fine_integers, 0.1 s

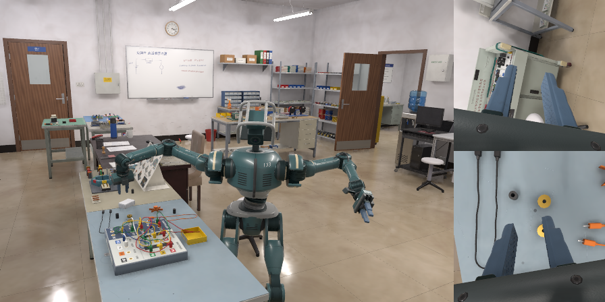R 94 -723 181, -33 -16 -93, -59 81 7, 30. L 399 500 233, 94 0 -35, -35 -20 -92, 30. Base. Camera 1821 -38 846, -97 -6 -23, -7 100 2
9411,-72268,18139,8756,-26319,652,2975,39857,50012,23269,-16426,13433,-11364,2976,0,0,0

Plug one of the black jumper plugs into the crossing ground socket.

6524,-76199,15551,6838,-25171,1002,2975,39863,50166,23295,-16406,13410,-11348,2975,-18,-13,-3
